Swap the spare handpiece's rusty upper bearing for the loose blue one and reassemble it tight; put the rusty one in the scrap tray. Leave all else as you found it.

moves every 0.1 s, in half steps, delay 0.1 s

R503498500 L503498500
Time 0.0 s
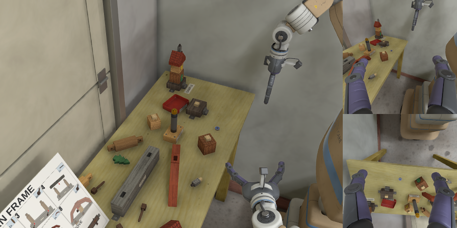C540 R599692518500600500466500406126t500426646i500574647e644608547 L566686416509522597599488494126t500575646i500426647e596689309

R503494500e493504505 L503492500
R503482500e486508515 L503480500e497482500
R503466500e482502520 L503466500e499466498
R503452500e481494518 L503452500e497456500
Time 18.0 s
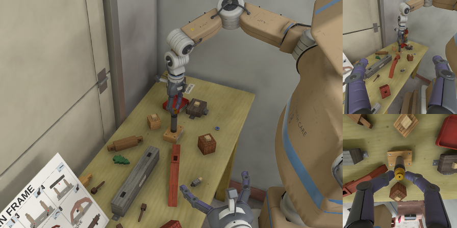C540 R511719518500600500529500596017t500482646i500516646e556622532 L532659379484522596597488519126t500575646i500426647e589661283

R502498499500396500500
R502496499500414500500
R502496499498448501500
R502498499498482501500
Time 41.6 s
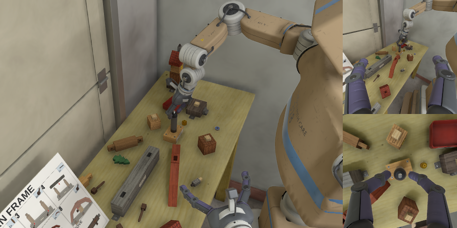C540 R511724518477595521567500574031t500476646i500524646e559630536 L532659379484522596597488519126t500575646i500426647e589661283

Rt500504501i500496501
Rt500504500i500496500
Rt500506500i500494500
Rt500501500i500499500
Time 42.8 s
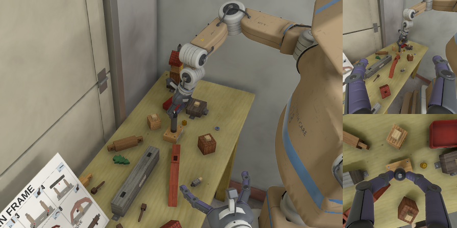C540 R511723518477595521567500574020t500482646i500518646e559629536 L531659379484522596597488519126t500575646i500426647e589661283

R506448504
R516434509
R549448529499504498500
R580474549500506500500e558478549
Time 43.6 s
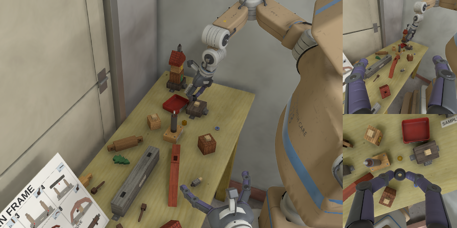C540 R535712533478595522572501569020t500481646i500518646e583622553 L532659379484522596597488519126t500575646i500426647e588661283

R599506560500508500500
R596518558501510497500
R581544551501510497500
R564570540502510499500
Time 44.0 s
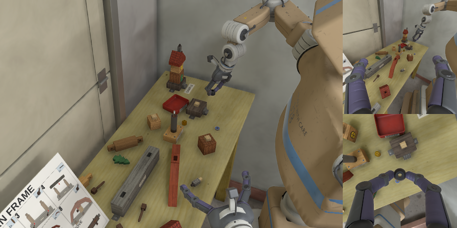C540 R553715544480595523576501565020t500481646i500518646e601628559 L532659379484522596597488519126t500575646i500426647e588661283

R539590524500510500500
R521602511500510500500
R508604504500508500500e459528492
R502594499501506502500e456536491
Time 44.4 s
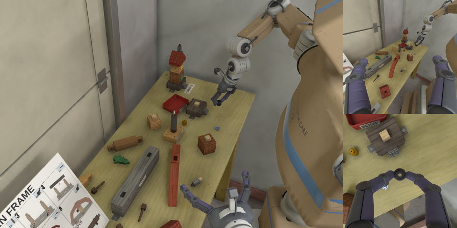C540 R560737549483595525581499559020t500481646i500518646e604635559 L531659379484522596597488520126t500575646i500426647e588661283

R502576495501506502500e467540491
R500552496e476530492
R500534496e483518495
R499520496e486508497
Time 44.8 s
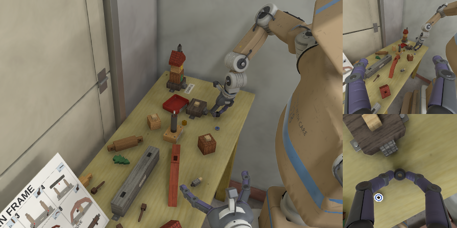C540 R560750549483595526583500556020t500481646i500518646e598641558 L532659379484522596597488520126t500575646i500426647e588661283

R501510497498500501500
hold
hold
Rt500509497i500487496
Rt500503499i500496499
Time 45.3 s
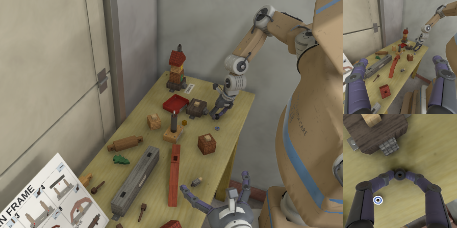C540 R560752549483595525583500556020t500482646i500518646e598641557 L532659379484522596597488519126t500575646i500426647e588661283

Rt500499500i500501500
Rt500497500i500503500
Rt500496500i500504500
Ri500503500
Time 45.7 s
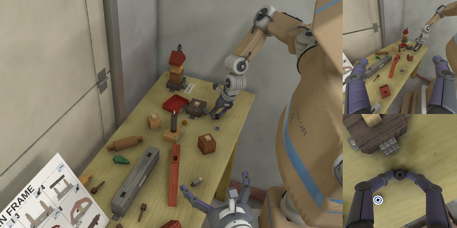C540 R560752549483595525583500556025t500479646i500520646e598641557 L532659379484522596597488520126t500575646i500426647e588661283

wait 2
R502496499t500495500i500505500
R502488499t500494500i500506500
R502476499t500496500i500504500
R502454499500498500500t500499500
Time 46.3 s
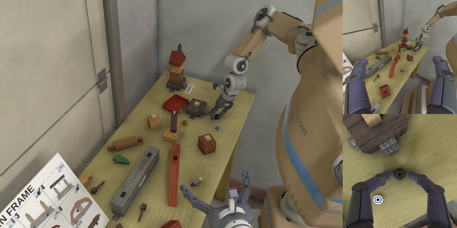C540 R560751549483595525583500556037t500473646i500526646e599640558 L532659379484522596597488519126t500575646i500426647e588661283

R500432500500496500500
R502412499498494501500
R499402498498494501500
R491396493497494499500
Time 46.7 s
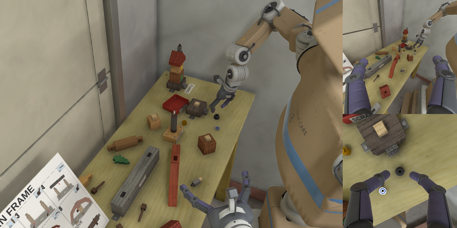C540 R560736549481595524581501559038t500472646i500527646e609634560 L532659379484522596597488519126t500575646i500426647e588661283

R478402487499492496500
R456414473495492493500
R435434462492492490500
R417456449489490487500
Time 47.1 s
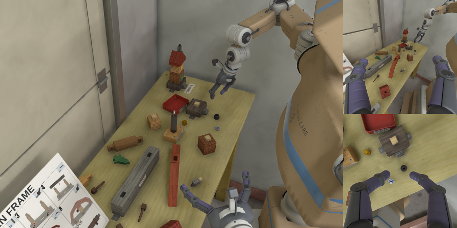C540 R553717544482596520577501564038t500472646i500527646e602631559 L532659379484522596597488520126t500575646i500426647e588661283

R412478445489490487500e387472471 Le498500501
R411490443487492488500e390462462
R409492444490492489500e390466449
R411496443490490489500e398476442
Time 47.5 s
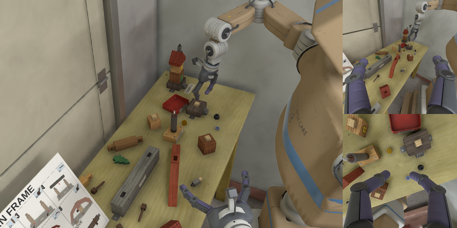C540 R534713533490599510573500568038t500472646i500527646e579625552 L531659379484522596597488520126t500575646i500426647e588661283

R411498443488490490500e403480433
R412500447488492490500
R423508452490492491500
R450532467
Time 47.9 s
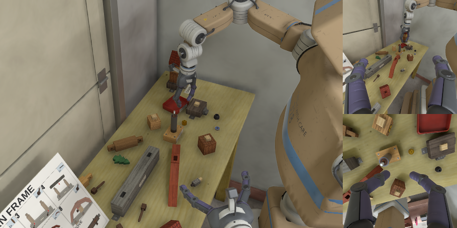C540 R516714521499600502568499573038t500472646i500527646e560623537 L531659379483522596597488520126t500575646i500426647e589661283

R478556487497498499500
R496570500
R503572501
R503568503
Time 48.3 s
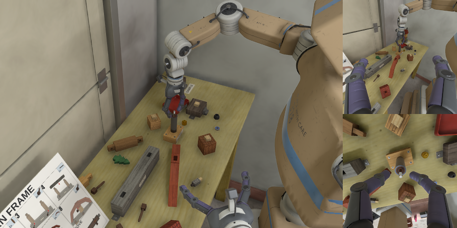C540 R511726518501600500567499574038t500472646i500527646e556631532 L532659379484522596597488520126t500575646i500426647e589661283

R503564501
R503548501
R504528499
R504512500
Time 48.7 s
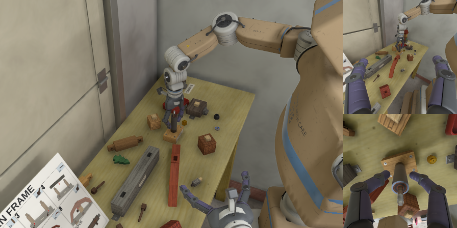C540 R511738518501600500567500574038t500472646i500527646e554638529 L531659379484522596597488520126t500575646i500426647e589661283

R503502501
hold
Rt500505500i500496500
hold
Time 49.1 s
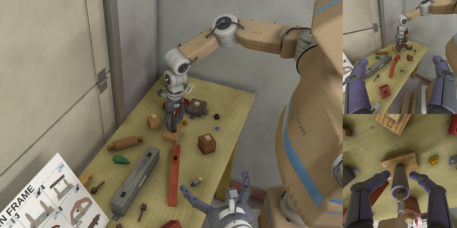C540 R511739518500600500567500574037t500473646i500527646e554638529 L532659379484522596597488519126t500575646i500426647e589661283

Rt500505500i500496500
Rt500505500i500496500
Rt500505500i500496500
Rt500505500i500496500
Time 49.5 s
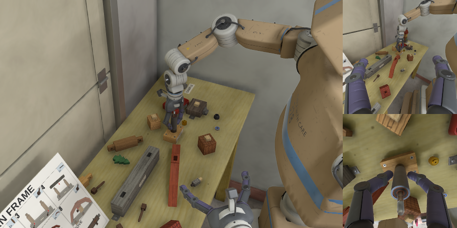C540 R511739518500600500567500574025t500480646i500521646e554638529 L531659379484522596597488519126t500575646i500426647e589661283

Rt500499500i500496500
Rt500505498i500493498
Rt500517493i500476490
Rt500528486i500463479
Rt500531483i500459474
Ri500458474
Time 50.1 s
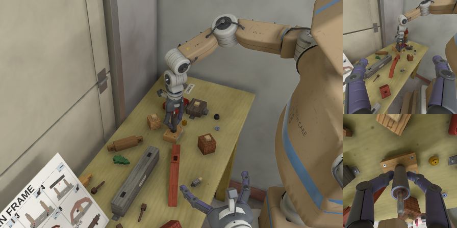C540 R511739518500600500567500574019t500483645i500519646e554638529 L531659379484522596597488519126t500575646i500426647e589661283

hold
Rt500529484
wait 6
R503492501
R503488501
R503484501
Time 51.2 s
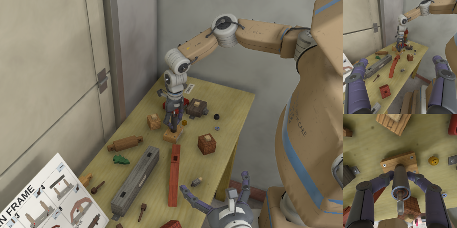C540 R511739518500600500567500574019t500483645i500519646e555638530 L531659379484522596597488519126t500575646i500426647e589661283

R504478500
R504470500
R503464501
R502462499
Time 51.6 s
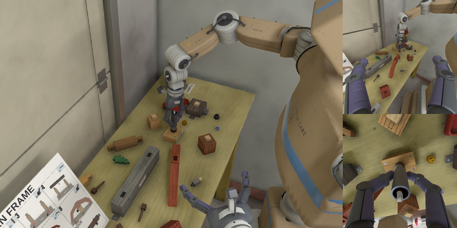C540 R511734518500600500567500574019t500483645i500518646e555635531 L531659379484522596597488519126t500575646i500426647e589661283

R504458500
R503458501
R503460501
R502460499
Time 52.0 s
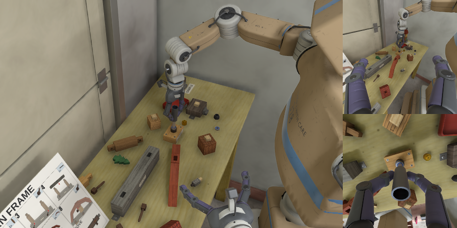C540 R511726518500600500567500574018t500483645i500518646e556630533 L531659379484522596597488519126t500575646i500426647e589661283

R504458500
R504452500
R502446499
R502460499500500500500
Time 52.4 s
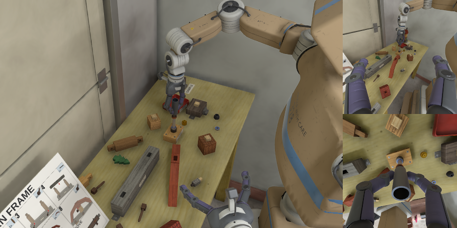C540 R511717518500600500567500574018t500483645i500518646e558625534 L532659379484522596597488519126t500575646i500426647e589661283

R502472499
R503486501
hold
hold
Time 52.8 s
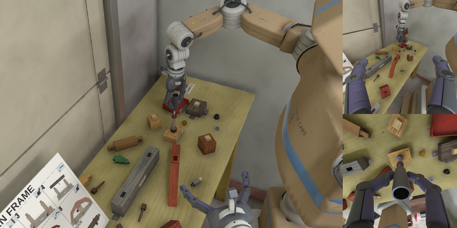C540 R511713518500600500567500574018t500483645i500518646e558623534 L531659379484522596597488519126t500575646i500426647e589661283

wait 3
R504498499
hold
hold
R503498501
hold
R504498500
R512498504
R523498511500502500500
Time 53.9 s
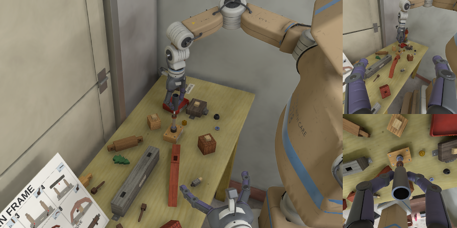C540 R512714519500600500567500574018t500483645i500518646e559623535 L531659379484522596597488519126t500575646i500426647e589661283

R542498521500506500500
R562500530500508500500
R581506541500510500500
R589516544500512500500
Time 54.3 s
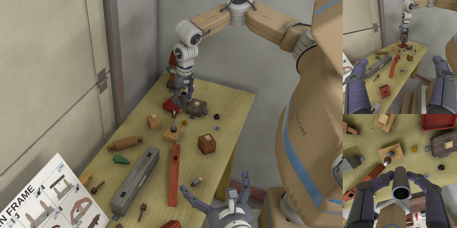C540 R523714525500600500571500571018t500483645i500518646e569624544 L532659379484522596597488519126t500575646i500426647e589661283

R581540541500514500500
R565566532499514498500e539528526
R539586518499514498500e511536507
R518596508500514500500e489544493
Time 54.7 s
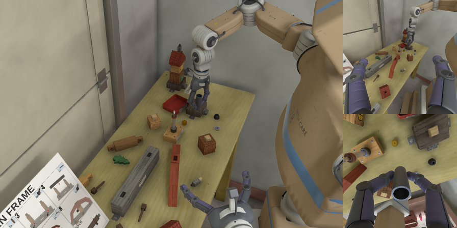C540 R537727531500600500578500563018t500483645i500518646e578630551 L532659379483522596597488520126t500575646i500426647e588661283

R507596502500512500500
R504584500499510503500
R502566499499506503500
R502544499501504502500
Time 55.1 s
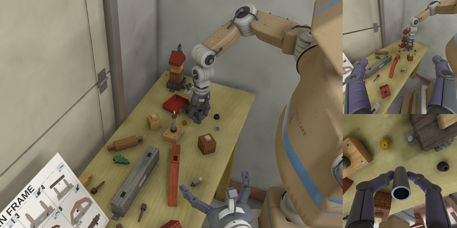C540 R538746532501600500582500557018t500483645i500518646e574639548 L531659379484522596597488520126t500575646i500426647e588661283

R501528497
R501518497
R502508499
hold
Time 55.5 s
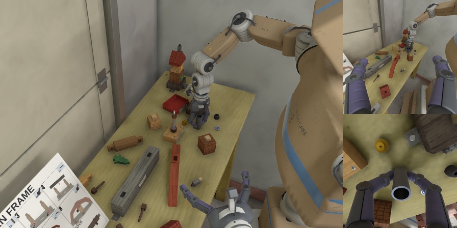C540 R537751532500600500583500556018t500483645i500518646e573642547 L532659379484522596597488520126t500575646i500426647e588661283

hold
Rt500515494i500476490
Rt500501500i500499500
Rt500498500i500502500
Rt500497500i500503500
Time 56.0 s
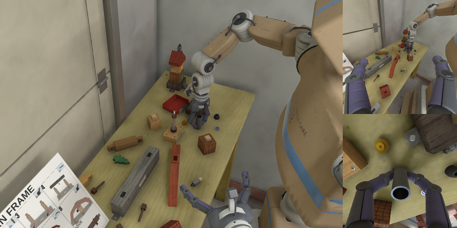C540 R537751532500600500583500556021t500482645i500520646e573642547 L532659379484522596597488519126t500575646i500426647e588661283

Ri500502500
hold
Rt500499500
Rt500498500i500501500
R502492499501500502500t500496500i500503500
R502482499501498504500t500496500
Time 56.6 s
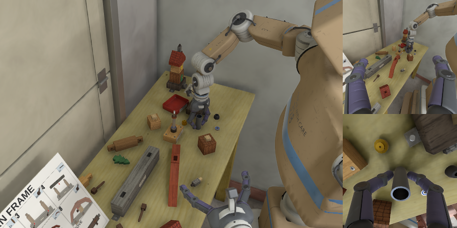C540 R538751532500600500583500556028t500478645i500522646e574642547 L532659379484522596597488519126t500575646i500426647e588661283

R502462499505498507500t500497501
R502438499509496512500
R504416499511494517500
R506400498513492519500
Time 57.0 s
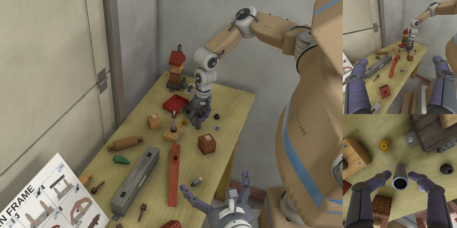C540 R537742532493600504581503558034t500475646i500525646e580636552 L531659379484522596597488519126t500575646i500426647e588661283

R500392496515490522500
R488396490517490524500e521458510 Le498498501
R469412484511488513500
R448436474500488494500
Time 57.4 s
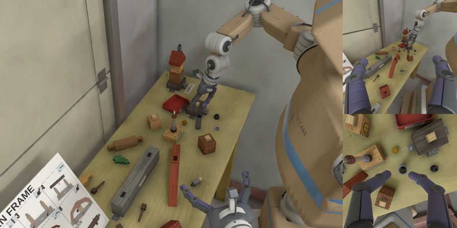C540 R535720530476596513576510565034t500475646i500525646e585628554 L532659379484522596597488519126t500575646i500426647e588661283

R428460467490486478500
R412478458486486469500
R411498456485488471500
R428518460488490479500
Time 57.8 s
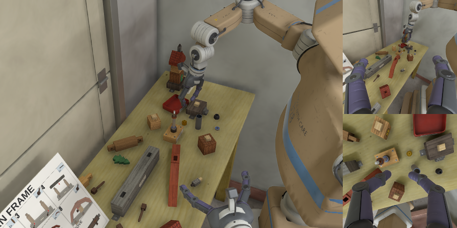C540 R519713523491600505570502571034t500475646i500525646e566624542 L531659379483522596597488520126t500575646i500426647e588661283

R452538473493494486500
R479556491
R498556501500500500500
R503542503
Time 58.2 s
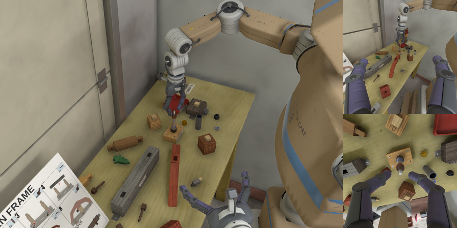C540 R511723518501600500567499574034t500475646i500525646e556630532 L531659379484522596597488520126t500575646i500426647e589661283

R503522503
R503508503
hold
hold
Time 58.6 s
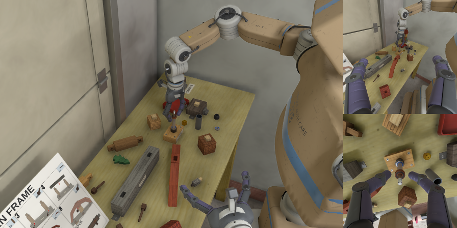C540 R511728518500600500567500574034t500475646i500525646e556632532 L532659379484522596597488520126t500575646i500426647e589661283

hold
Rt500506500i500496501
hold
Rt500506499i500496500
Rt500506500i500494500
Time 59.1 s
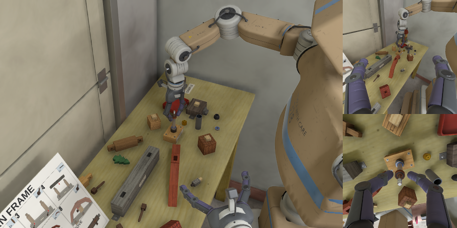C540 R511728518500600500567500574025t500480646i500522647e556632532 L531659379484522596597488519126t500575646i500426647e589661283

Rt500505500i500494500
Rt500505500i500495500
Rt500499500i500494500
Rt500507497i500490496
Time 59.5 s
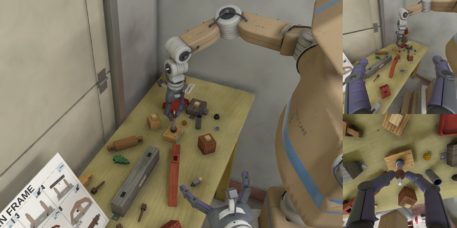C540 R511728518500600500567500574017t500483647i500517647e556632532 L531659379484522596597488519126t500575646i500426647e589661283

Rt500519491i500474487
R502498499t500530484i500462476
R502496499t500532481i500459472
R502494499t500531482
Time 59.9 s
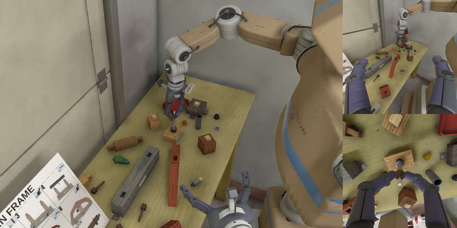C540 R511728518500600500567500574013t500485646i500515646e556632532 L531659379484522596597488519126t500575646i500426647e589661283

R502492499
R503490501
R503488501
R502488499
R502486499
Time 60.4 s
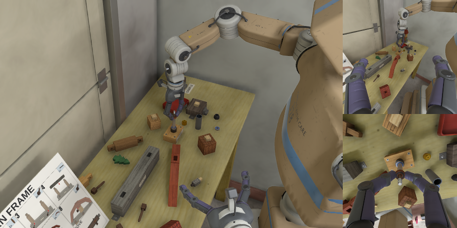C540 R511727518500600500567500574013t500485645i500515646e556632533 L531659379484522596597488520126t500575646i500426647e589661283

R502482499
R503480501
R504480500
R504482499
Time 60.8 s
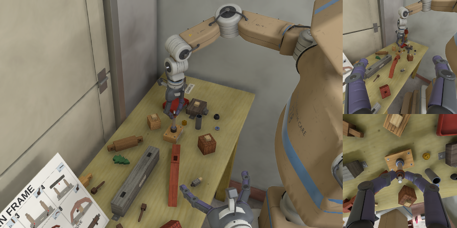C540 R511725518500600500567500574013t500485645i500515646e557630533 L531659379484522596597488519126t500575646i500426647e589661283

hold
hold
R503498501
hold
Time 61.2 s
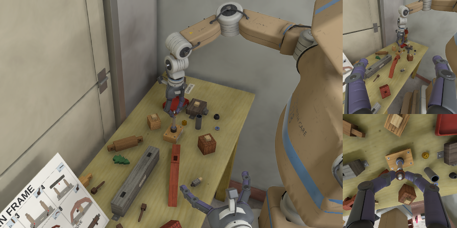C540 R511724518500600500567500574013t500486645i500515646e557630533 L532659379484522596597488519126t500575646i500426647e589661283

R503492501t500525487i500464479
R503482501t500521490i500470484
R503462503t500518492i500473487
R503440509501500502500t500516493i500476489
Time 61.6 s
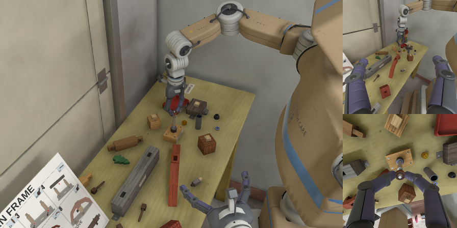C540 R511720518500600500567500574014t500485646i500515646e557628534 L531659379484522596597488519126t500575646i500426647e589661283

R505442537505502507500t500515494i500479490
R508464574510506516500t500514494i500480491
R511488600514508520500t500513495i500481492e552492549
R511498611516508522500i500482492e556496548
